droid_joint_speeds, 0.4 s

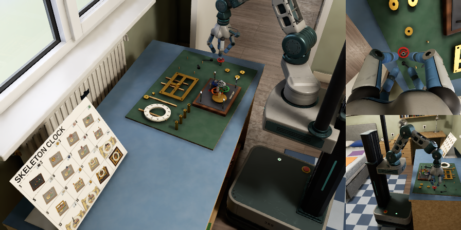R joints 62 -50 28 103 0 48 -40, 541 -228 101, 0 0 -100, 88 47 0, 41, tips 0 -30 158, 31 0 158, 0 30 158, -31 0 157. Torso joints 524. Base. Camera -13 1253 1139, 35 -62 -70, -87 -49 0

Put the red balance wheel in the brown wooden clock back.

[0.03, -0.05, 0.07, 0.14, 0.00, -0.21, 0.01, 0.72, 0.000, -0.005, 0.000, 0.005, 0.000, 0.000, 0.000, 0.005, 0.000, -0.005, 0.000, 0.000, 0.000, 0.000, 0.000, 0.000]
